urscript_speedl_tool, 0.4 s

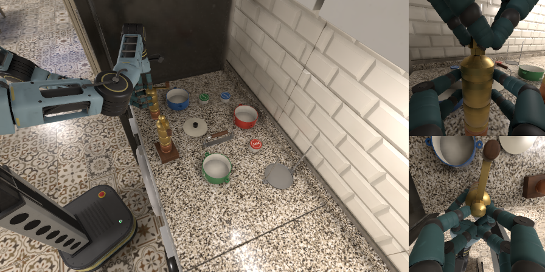R -222 607 734, 0 100 0, 31 0 -95, 17, tips 18 -15 130, 19 19 131, -19 5 129, -19 -5 130. L -208 680 739, 100 -1 0, 0 0 -100, 40, tips 18 28 130, 19 -28 130, -19 -28 131, -19 28 131. Base. Camera 813, 4 79 61, 100 -5 0

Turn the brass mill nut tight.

speedl(in_tool([0.002, -0.013, 0.000, 0.02, 0.00, 0.67]), a=5) # right
rq_move(249) # right
set_thumb([0.000, 0.000, 0.000]) # right
set_index([0.000, 0.000, 0.000]) # right
set_middle([0.000, 0.000, 0.000]) # right
set_ring([0.000, 0.000, 0.000]) # right
speedl(in_tool([0.000, 0.000, 0.000, 0.00, 0.00, 0.00]), a=5) # left
rq_move(197) # left
set_thumb([0.000, 0.000, 0.000]) # left
set_index([0.000, 0.000, 0.000]) # left
set_middle([0.000, 0.000, 0.000]) # left
set_ring([0.000, 0.000, 0.000]) # left
set_base([0.000, 0.000, 0.000])
